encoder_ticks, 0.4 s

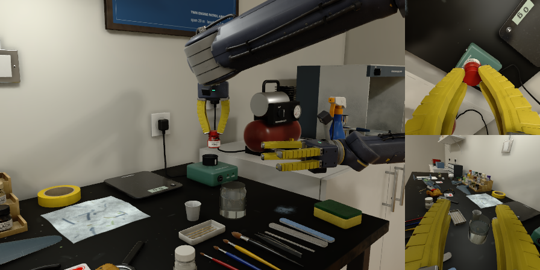R joints 39 14 -82 96 97 1 122, 455 251 908, 21 98 0, 98 -21 0, 75. L joints 68 28 -62 65 107 -120 -140, 728 270 927, -2 -1 -100, 53 85 -1, 20. Camera -200 731 1104, 90 -41 -18, -41 -91 0
2492,2207,1118,3146,3157,2063,3439,75,2826,2368,1338,2787,3267,684,452,20

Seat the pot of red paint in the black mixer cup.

2494,2207,1117,3146,3158,2063,3439,75,2861,2274,1354,2594,3189,735,375,3
